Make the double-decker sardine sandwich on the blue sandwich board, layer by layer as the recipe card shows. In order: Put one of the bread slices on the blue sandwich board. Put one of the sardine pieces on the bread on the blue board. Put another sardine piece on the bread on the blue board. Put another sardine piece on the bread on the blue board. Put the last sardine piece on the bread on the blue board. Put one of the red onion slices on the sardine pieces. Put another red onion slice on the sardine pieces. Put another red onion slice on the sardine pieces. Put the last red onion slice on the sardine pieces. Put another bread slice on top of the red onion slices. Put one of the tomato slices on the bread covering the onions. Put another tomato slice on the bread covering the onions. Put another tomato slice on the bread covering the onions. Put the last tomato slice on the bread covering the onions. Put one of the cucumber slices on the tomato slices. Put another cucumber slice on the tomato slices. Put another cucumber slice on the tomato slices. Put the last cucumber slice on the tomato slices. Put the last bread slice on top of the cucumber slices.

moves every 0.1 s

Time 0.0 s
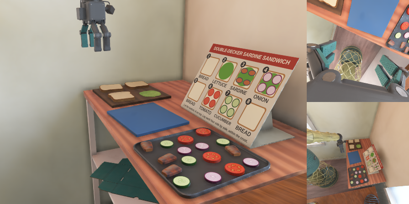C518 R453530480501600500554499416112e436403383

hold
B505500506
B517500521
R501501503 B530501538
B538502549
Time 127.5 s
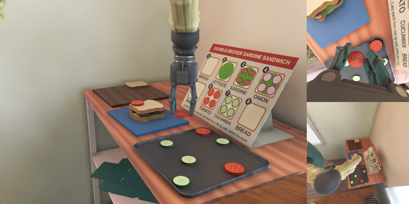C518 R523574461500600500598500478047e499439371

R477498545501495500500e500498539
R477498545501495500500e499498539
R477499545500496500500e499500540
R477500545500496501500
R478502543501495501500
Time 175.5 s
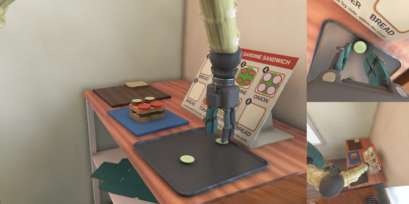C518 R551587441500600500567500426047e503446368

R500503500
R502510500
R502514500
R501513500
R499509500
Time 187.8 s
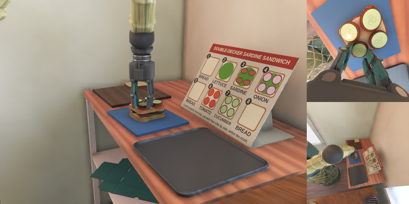C518 R491578485500600500597500478042e491431404

hold
R500500500
R500499500
R500494500
R499489502
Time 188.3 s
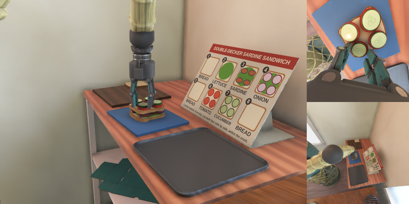C518 R491577485500600500597499478047e491431404

R498485510500503500500
R498485521500505500500
R497490536500507500500e495501524
R495495547500509500540e495506536
R495498552500510500540e492508542
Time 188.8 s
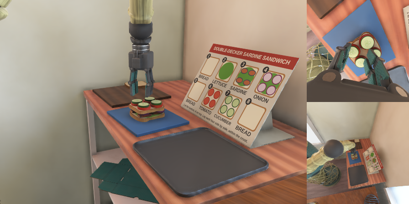C518 R489571503500600500594499465053e488430413

R494499552500510500540e491509543
R494499551500510500540e491511542
R495500552501510500526e490512541
R495502552501510500500e489514540
R495503551501510500500e488515540
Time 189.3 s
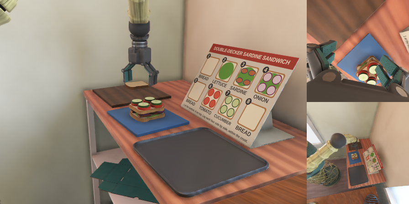C518 R486572531500600499585500448112e483437436

R495503551501510500500e488517540
R495504551500510499500e487519539
R495505551500510499500
R495506551501509500500
R495506551501509500500
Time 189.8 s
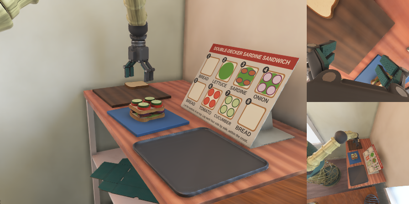C518 R484574557500600499575499434112e475448458

R496508551501510500500
R496510551501510499500
R496511550501510499500e483535536
R495512550501510499500e483540535
R496514549501510500500
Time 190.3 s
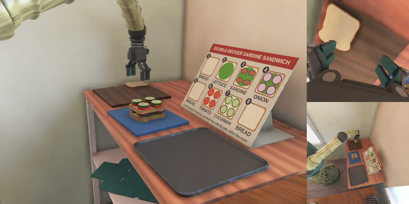C518 R481580588500600499560499420112e465467479

R497517545501510500500
R497518540501510499500
R498516532501509499500
R499513522501509499500
R501509512501508499500
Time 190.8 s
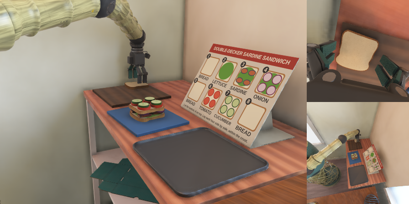C518 R479588605500600499544499410112e455491494

R501504505500505499500
hold
hold
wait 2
R500500500
R501500500
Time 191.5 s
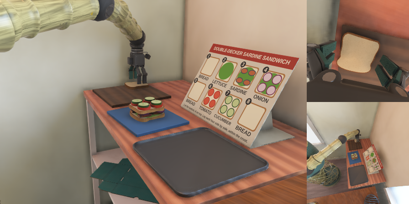C518 R479589606500600499542499409112e453493495

hold
R501500499
hold
hold
R500504500
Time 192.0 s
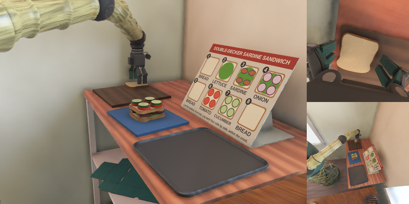C518 R480589606500600499542499409112e453493495

R500508500
R500508500
R500505500
R500503499
R500502499
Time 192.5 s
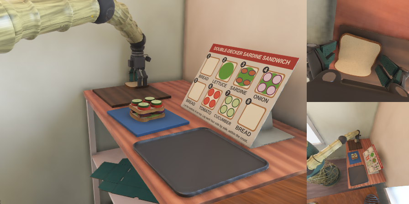C518 R480592606500600499542499409112e453496496

hold
R500500500500500500464
hold
hold
hold
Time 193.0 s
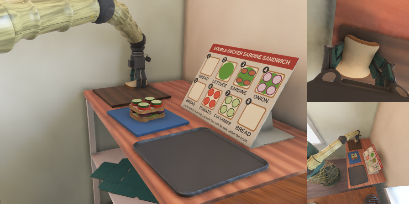C518 R480592606500600499542499409079e453496496

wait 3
R500501500
R500502500
hold
hold
R500500500
R500496500
R500489500500499500500
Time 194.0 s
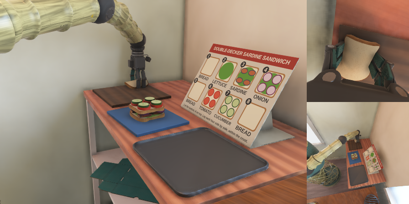C518 R480592606500600499542499409076e453495495

R500482498
R500476491500499500500
R502472481500499500500e514461483
R505473468500499500500
R506477458500498501500
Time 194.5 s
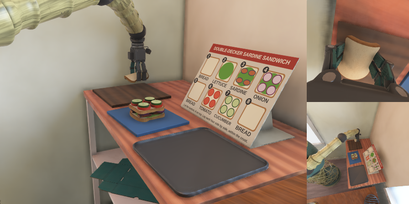C518 R481580598501600500544499410076e459478488

R507482453
R507486451
R507490450499499500500e518461465
R507492450499498500500
R507494450
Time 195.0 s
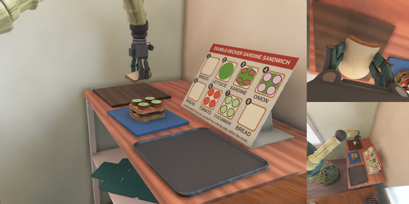C518 R485573571501600500546500411076e468453469

R508495449499499501500
R507495449
R508496449500498500500e513476464
R508498449e513479464
R508499449499499500500e511481465
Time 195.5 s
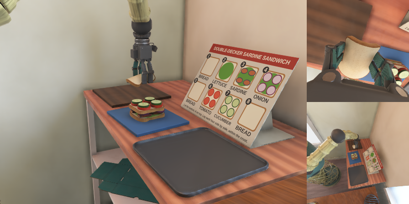C518 R489571543501600501548500413076e475438449

R507499449499499501500
R507499450499499501500
R508500450499499500500
R508501450499498500500
R507502453e508489468
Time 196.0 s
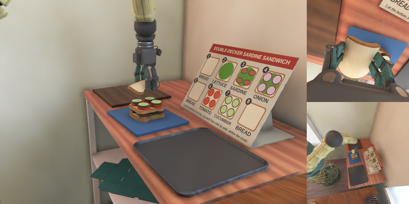C518 R493571515500600500551500414076e479429430

R507503457499499500500e507492470
R505503466499499500500e505494477
R503502475499499500500
R501501487499499500500
R501501494
